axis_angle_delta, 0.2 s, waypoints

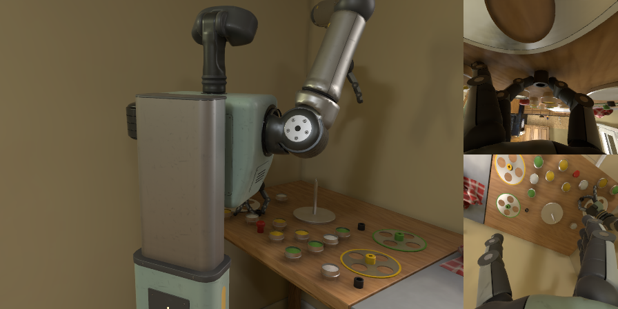R 507 -237 490, 0 0 -100, 0 100 0, 126, tips 0 -75 145, 23 74 147, 0 74 147, -23 74 147. L 535 50 21, -43 -36 -83, 65 -76 0, 19, tips 0 20 144, 23 -91 139, 0 -17 146, -23 -91 139. Base. Camera -836 -468 582, 88 41 -22, 42 -91 1

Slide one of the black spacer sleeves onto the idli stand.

right position: 0.0 0.0 0.0; rotation: -0.12 -0.99 -0.04 0.1
left position: 0.0 0.0 0.0; gripper: 0.4; thumb: 0.0 -0.8 -0.2; index: 0.0 -0.2 -0.2; middle: 0.0 1.2 -0.4; ring: 0.0 -0.2 -0.2
base: 0.0 0.0 0.0
